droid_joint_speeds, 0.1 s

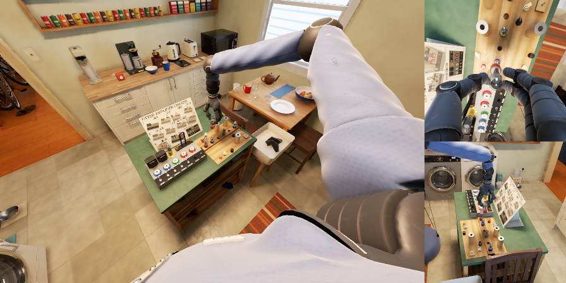R joints 101 34 -118 87 -68 9 -68, 873 -241 1095, 1 -1 -100, -85 -53 0, 28, tips 0 -26 176, 15 25 178, -15 25 178. Torso joints 920. Base. Head -17 49. Camera 149 -14 1736, 62 -20 -76, -29 -96 1

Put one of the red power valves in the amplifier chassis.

[0.05, -0.20, 0.06, 0.30, 0.05, -0.03, 0.29, 0.91, 0.000, 0.000, 0.000, 0.000, 0.000, 0.000, 0.000, 0.000, 0.000, -0.027, 0.000, 0.000, 0.00, 0.00, 0.00]
